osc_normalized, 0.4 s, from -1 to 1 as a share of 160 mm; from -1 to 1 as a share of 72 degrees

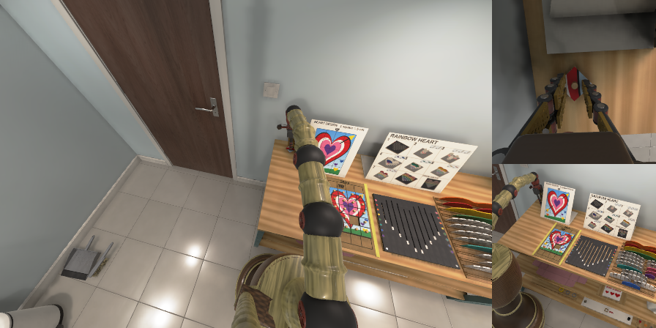R 849 199 26, 1 -18 -98, -99 -11 1, 27. Base. Camera 49 221 904, 52 20 -83, 36 -93 0

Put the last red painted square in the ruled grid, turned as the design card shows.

[-0.002, 0.001, -0.028, 0.000, 0.000, 0.000, 1.00, 0.000, 0.000, 0.000]
